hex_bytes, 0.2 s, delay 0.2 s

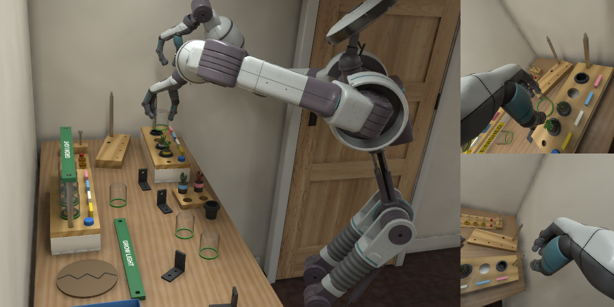R -207 487 2054, 0 100 0, -96 0 27, 22, tips 21 37 154, 33 79 155, 10 80 155. L -204 640 1816, 0 100 0, 97 0 -23, 50, tips 21 -23 153, 34 -94 154, 9 -94 154. Base. Camera 1732, 4 39 92, 100 -9 0

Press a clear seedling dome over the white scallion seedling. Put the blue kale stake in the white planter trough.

800800800800800800D188008008008008008008008008008517ED895800800800B44800800800800800800800800800800800800
